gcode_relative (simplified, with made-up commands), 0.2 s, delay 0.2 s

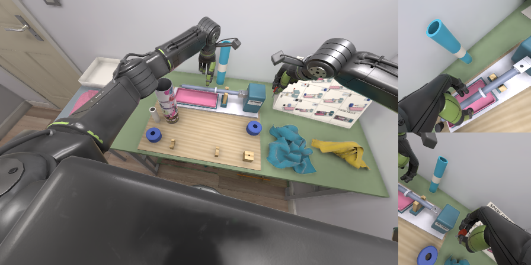R 551 -172 992, -1 3 -100, 100 4 -1, 8, tips 15 36 124, 24 59 125, 6 60 125, -10 43 56, -22 41 51. L 618 104 909, -42 -1 -91, -90 -7 42, 34, tips 15 -22 124, 24 -71 125, 6 -71 125, -10 -40 66, -22 -39 60. Base. Head 14 62. Camera 87 14 1399, 46 12 -88, 25 -97 0

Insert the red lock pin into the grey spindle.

T1 G91 G1 X20.9 Y33.3 Z-15.8 A1.3 B-1.7 C2.6 S0.0
T2 G91 G1 X0.0 Y0.0 Z0.0 A0.0 B0.0 C0.0 S34.1
